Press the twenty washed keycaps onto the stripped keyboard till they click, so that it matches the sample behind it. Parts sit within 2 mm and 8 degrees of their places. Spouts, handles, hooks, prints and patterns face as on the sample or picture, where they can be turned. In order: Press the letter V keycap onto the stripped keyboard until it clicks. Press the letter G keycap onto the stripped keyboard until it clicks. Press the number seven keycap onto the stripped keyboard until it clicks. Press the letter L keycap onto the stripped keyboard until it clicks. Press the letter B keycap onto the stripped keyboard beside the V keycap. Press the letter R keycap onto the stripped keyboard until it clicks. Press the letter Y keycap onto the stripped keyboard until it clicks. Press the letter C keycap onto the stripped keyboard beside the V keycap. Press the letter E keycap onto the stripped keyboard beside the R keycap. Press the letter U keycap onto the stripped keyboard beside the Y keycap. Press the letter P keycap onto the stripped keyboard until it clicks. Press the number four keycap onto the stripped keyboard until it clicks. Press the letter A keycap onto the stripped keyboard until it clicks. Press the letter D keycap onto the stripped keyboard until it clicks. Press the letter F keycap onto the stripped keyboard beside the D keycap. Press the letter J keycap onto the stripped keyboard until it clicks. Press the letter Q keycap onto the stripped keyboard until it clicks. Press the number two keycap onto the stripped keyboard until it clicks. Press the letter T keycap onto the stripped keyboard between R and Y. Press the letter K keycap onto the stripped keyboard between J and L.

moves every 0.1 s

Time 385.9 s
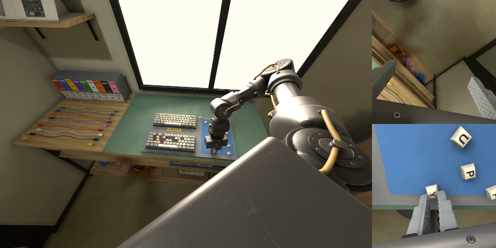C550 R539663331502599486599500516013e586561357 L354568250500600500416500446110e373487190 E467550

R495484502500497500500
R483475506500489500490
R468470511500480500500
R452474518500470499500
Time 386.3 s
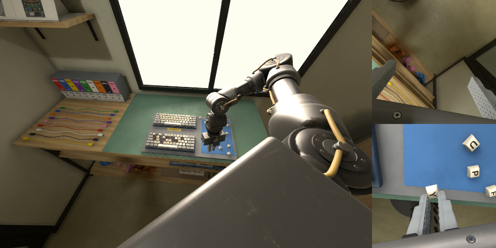C550 R535657333503599486597501525013e580556360 L354568250500600500416500446110e373487190 E467550

R439480523500463499500e426480517
R433490525500460499500
R432496526500459500500
R432501526500459500500
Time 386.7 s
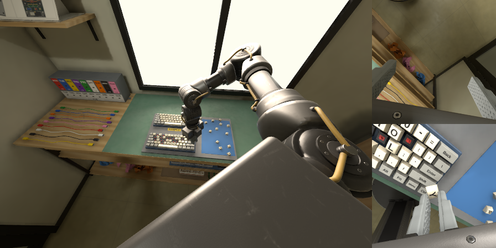C550 R508650343511599490568500573013e551551364 L354569250500600500416500446110e374487190 E467550

R433504525500459501500
R436506524500461501500e430497486
R444508522501466501500
R461509516501476501500
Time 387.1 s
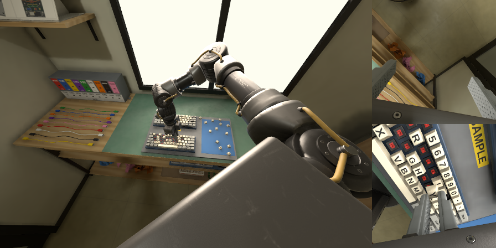C550 R486652351515599495527501596013e523549359 L354568249500600500416500446110e373487190 E467550

R479510509501486500500
R493509504
R499507501
R501504500500500501500
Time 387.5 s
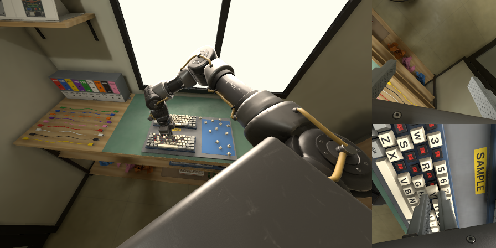C550 R477655355515599499510500599013e516552357 L354568250500600500416500446110e373487190 E467550

hold
hold
hold
hold
hold
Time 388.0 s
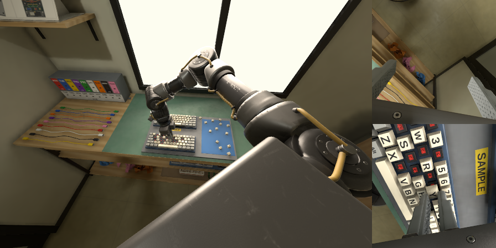C550 R477656354515599499510500600013e517552357 L354568250500600500416500446110e373487190 E467550

R501503501
R500505501500501500500
R500506500
R500505500
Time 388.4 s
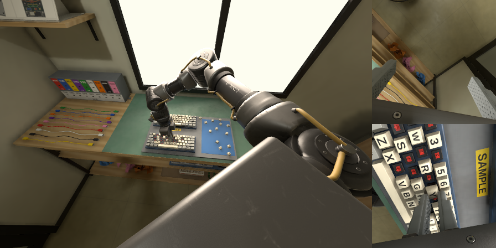C550 R478657355515599498511500599013e517553357 L354568250500600500416500446110e373487190 E467550

hold
R500501500501500500510
R500500500501500500505
hold
